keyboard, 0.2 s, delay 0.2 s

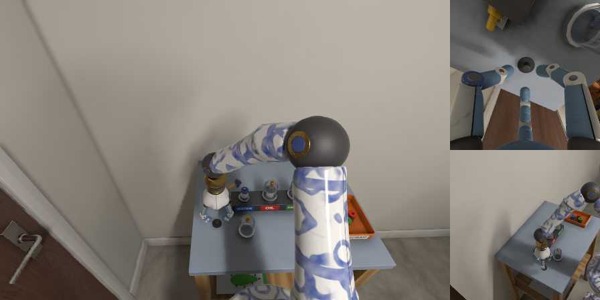R -30 692 441, 0 100 0, 7 0 -100, 40, tips 0 -28 146, 24 14 147, -24 14 147. Base. Camera 749, 0 66 76, 100 0 0

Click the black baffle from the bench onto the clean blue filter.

> x1
